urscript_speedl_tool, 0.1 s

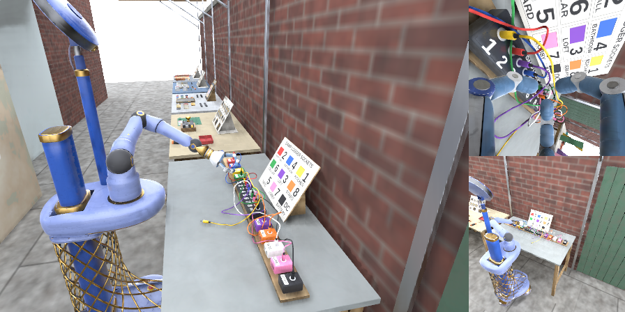R -3 626 1336, 86 45 -25, 24 -78 -57, 25, tips 0 -21 133, 18 10 133, -18 10 133. Base. Camera 1618, -1 38 92, 100 2 0

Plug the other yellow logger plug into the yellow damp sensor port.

speedl(in_tool([-0.052, 0.072, -0.020, -0.53, -0.25, 1.11]), a=5)
rq_move(209)
set_thumb([0.000, 0.000, 0.000])
set_index([0.000, 0.000, 0.000])
set_middle([0.000, 0.000, 0.000])
set_base([0.000, 0.000, 0.00])
